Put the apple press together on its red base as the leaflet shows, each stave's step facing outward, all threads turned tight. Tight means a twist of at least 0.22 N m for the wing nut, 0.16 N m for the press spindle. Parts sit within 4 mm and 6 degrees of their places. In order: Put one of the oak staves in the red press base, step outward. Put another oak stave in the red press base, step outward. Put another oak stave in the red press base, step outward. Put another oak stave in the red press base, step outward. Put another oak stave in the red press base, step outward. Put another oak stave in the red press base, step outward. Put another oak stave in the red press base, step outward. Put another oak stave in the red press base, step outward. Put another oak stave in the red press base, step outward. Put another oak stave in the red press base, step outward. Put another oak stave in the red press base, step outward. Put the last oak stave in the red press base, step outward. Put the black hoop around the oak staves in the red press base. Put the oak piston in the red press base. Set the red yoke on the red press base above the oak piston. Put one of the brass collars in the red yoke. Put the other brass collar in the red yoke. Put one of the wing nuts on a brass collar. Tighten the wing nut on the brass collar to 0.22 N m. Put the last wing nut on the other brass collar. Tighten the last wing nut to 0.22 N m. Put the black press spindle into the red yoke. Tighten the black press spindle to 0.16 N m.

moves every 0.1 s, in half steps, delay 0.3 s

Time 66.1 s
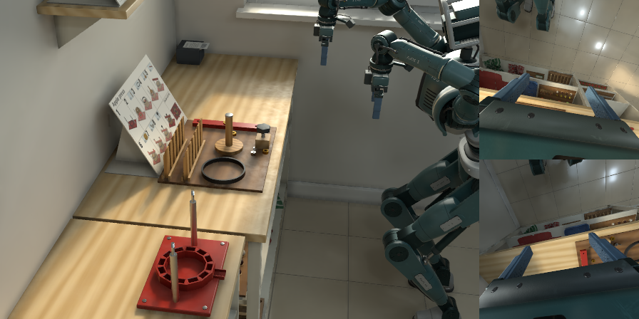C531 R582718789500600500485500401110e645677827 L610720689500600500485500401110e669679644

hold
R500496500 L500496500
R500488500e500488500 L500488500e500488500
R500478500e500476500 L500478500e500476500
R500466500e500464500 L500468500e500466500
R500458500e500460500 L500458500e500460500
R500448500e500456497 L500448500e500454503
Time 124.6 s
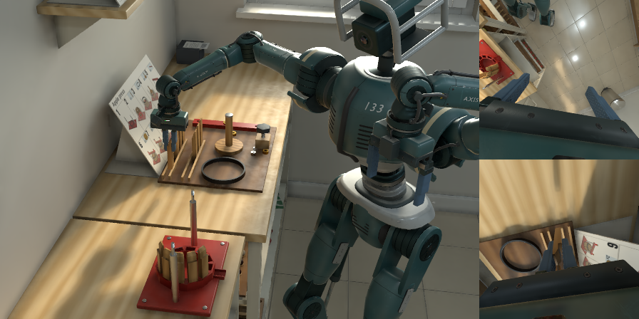C531 R451755678498600500401498515013e509681719 L581671505500600500559500420110e655630514

R503492371500500500500
R503488371
R506492371
R503492371498500499500
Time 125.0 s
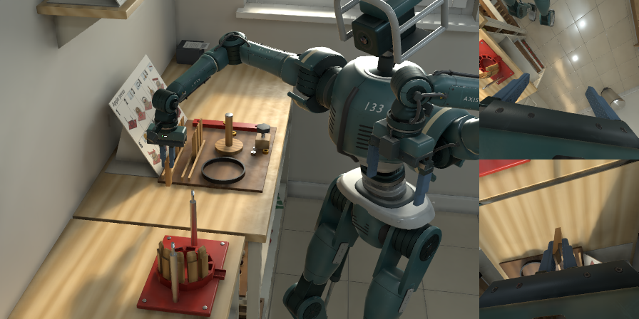C531 R451753651498600499401498515013e495676705 L581671505500600500559500420110e655630514

R504492372
R506490371
R506492371500500500500e473488384
R504492370e481494377
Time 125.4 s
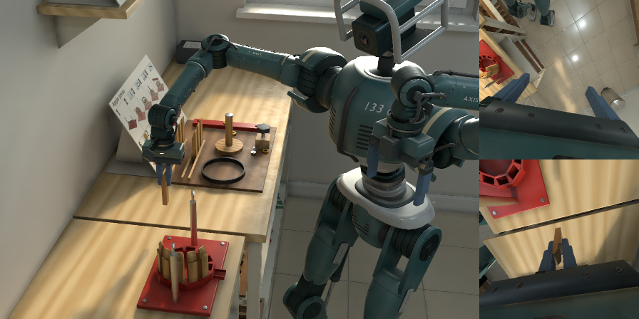C531 R452751623499600500401499516013e484674684 L581671505500600500559500420110e655630514

R502490373
R504494380
R504508402
R503524430500500500500
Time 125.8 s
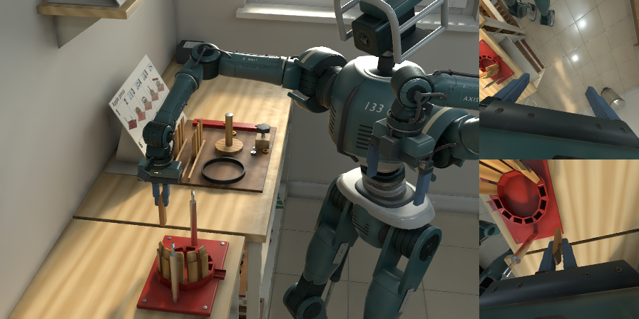C531 R453750595500600500401500516013e480673659 L581671505500600500559500420110e655630514

R501538463
R500542487
R498530499
hold
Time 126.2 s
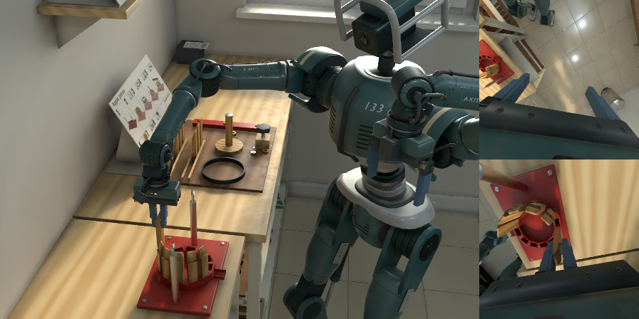C531 R453752577500600500401500516013e482678642 L581671505500600500559500420110e655630514

R500502500
hold
hold
hold
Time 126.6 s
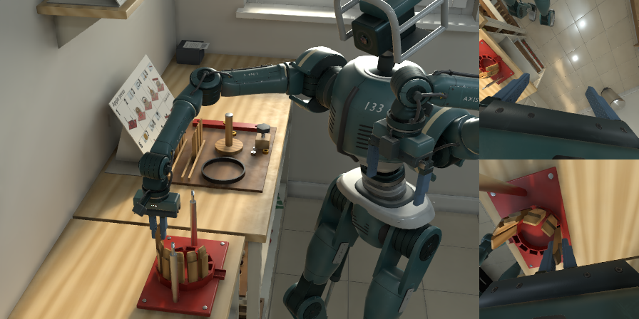C531 R453757576500600500401500516013e482680641 L581671505500600500559500420110e655630514

R503510500497500500500
R504520501
R502526501499500502500
R500528500
R501530498
R500530500
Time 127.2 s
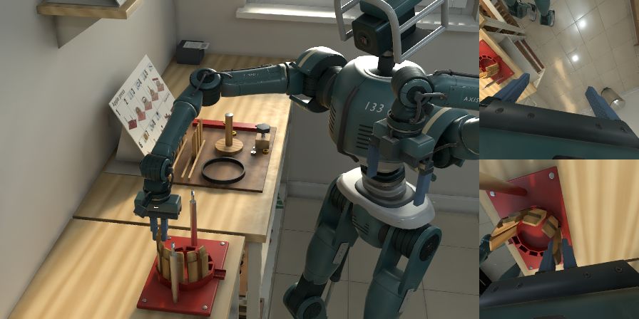C531 R454760576499600499401500516013e482681642 L581671505500600500559500420110e655630514

R500520500
R500510500500500500515
hold
R500500500
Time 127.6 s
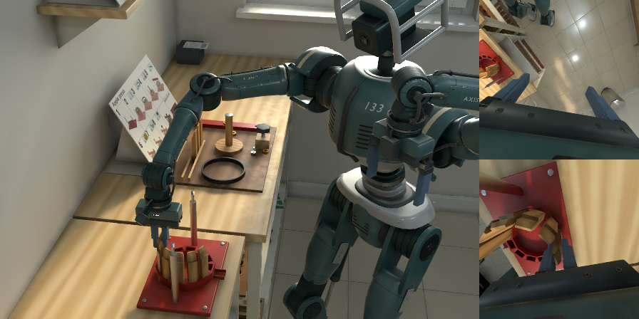C531 R454766576499600499401499516013e482684641 L581671505500600500559500420110e655630514

hold
hold
hold
R500474500
